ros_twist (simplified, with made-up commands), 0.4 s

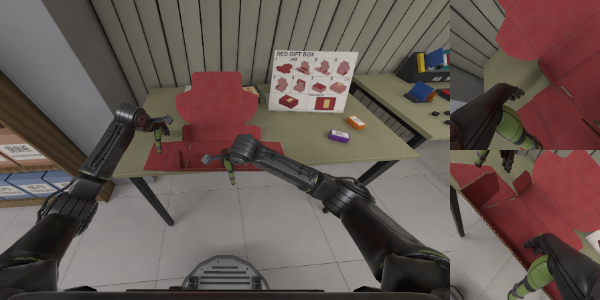R 455 -13 803, -12 -3 -99, 95 27 -13, 96, tips 15 -10 124, 21 97 126, 3 108 123, -12 94 121, -27 96 107. L 587 267 829, -8 0 -100, -100 1 8, 96, tips 15 13 123, 21 -105 124, 4 -106 125, -13 -107 122, -28 -104 102. Base. Head 0 49. Camera 96 1 1333, 66 0 -75, 0 -100 0

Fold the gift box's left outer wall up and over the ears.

right_twist: {linear: {x: 0.001, y: -0.001, z: 0.001}, angular: {x: 0.00, y: 0.00, z: 0.00}}
right_gripper: {position: 0.082}
right_thumb: {thumb_x: 0.000, thumb_y: -0.007, thumb_z: -0.003}
right_index: {index_x: 0.000, index_y: 0.003, index_z: -0.003}
right_middle: {middle_x: -0.001, middle_y: 0.003, middle_z: 0.000}
right_ring: {ring_x: 0.000, ring_y: 0.000, ring_z: 0.000}
right_little: {little_x: 0.000, little_y: 0.000, little_z: 0.000}
left_twist: {linear: {x: -0.014, y: 0.000, z: -0.066}, angular: {x: -0.01, y: 0.00, z: 0.02}}
left_gripper: {position: 0.096}
left_thumb: {thumb_x: 0.000, thumb_y: 0.000, thumb_z: 0.000}
left_index: {index_x: 0.000, index_y: 0.000, index_z: 0.000}
left_middle: {middle_x: 0.000, middle_y: 0.000, middle_z: 0.000}
left_ring: {ring_x: 0.000, ring_y: 0.000, ring_z: 0.000}
left_little: {little_x: 0.000, little_y: 0.000, little_z: 0.000}
cmd_vel: {linear: {x: 0.000, y: 0.000}, angular: {z: 0.000}}
head: {pan: 0.00, tilt: 0.00}
